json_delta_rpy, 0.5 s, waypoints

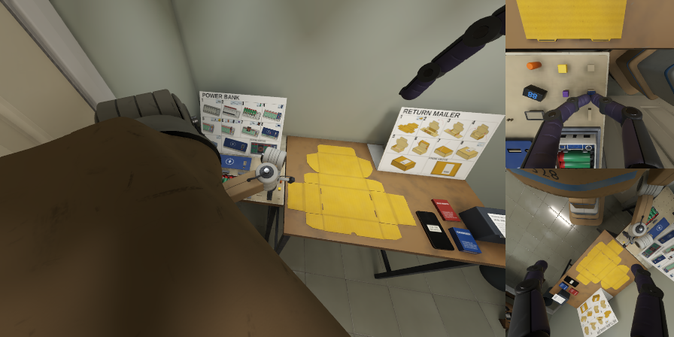R 278 58 600, 0 0 -100, 0 100 0, 126, tips 0 -74 146, 0 74 147. L 294 346 27, 0 0 -100, -59 -81 0, 0, tips 0 10 145, 0 -6 146. Base. Head 60 52. Camera 51 67 684, 30 53 -79, 87 -50 0

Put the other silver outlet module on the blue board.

{"right": {"position": {"x": -0.2, "y": -0.1, "z": 0.1}, "index": {"index_x": 0.0, "index_y": -0.1, "index_z": 0.0}}, "left": {"position": {"x": 0.5, "y": -0.1, "z": 15.6}, "thumb": {"thumb_x": 0.0, "thumb_y": -0.7, "thumb_z": -0.4}, "index": {"index_x": 0.0, "index_y": 3.0, "index_z": -1.1}}, "base": {"forward": -0.1, "left": -0.1, "turn_left": 0.0}}
